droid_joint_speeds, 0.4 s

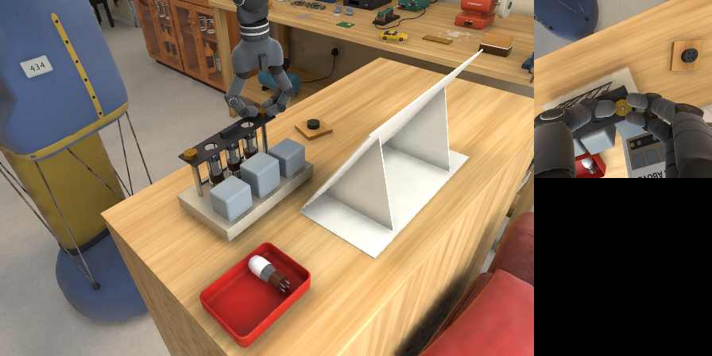R joints 116 6 -102 90 -81 25 118, 742 145 151, 0 0 -100, 58 82 0, 14, tips 0 -22 158, 15 14 160, -15 15 161. Torso joints 505. Camera 1226 -464 593, -48 60 -63, 81 58 -7

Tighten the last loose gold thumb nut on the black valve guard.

[0.04, -0.01, -0.06, 0.00, 0.05, 0.05, 1.00, 1.00, 0.000, 0.000, 0.000, 0.000, 0.000, 0.000, 0.000, -0.003, -0.003, 0.001]
